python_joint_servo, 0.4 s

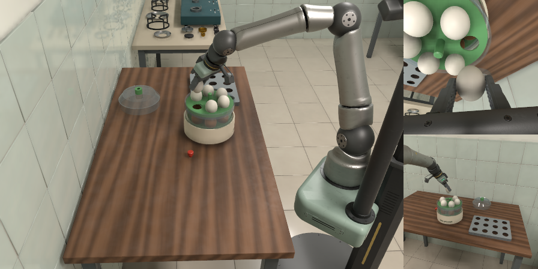R joints 33 21 72 101 -50 55 -118, 568 171 230, 53 -6 -85, 10 100 0, 43. Torso joints 404. Base. Camera -155 1086 872, 49 -64 -60, -79 -61 0
arm.servo_j([0.582, 0.363, 1.250, 1.754, -0.871, 0.962, -2.064])
arm.gripper.move(0.043)
torso.move(0.404)
base.move(0.000, 0.000, 0.000)

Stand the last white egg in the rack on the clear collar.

arm.servo_j([0.572, 0.365, 1.241, 1.772, -0.880, 0.947, -2.043])
arm.gripper.move(0.042)
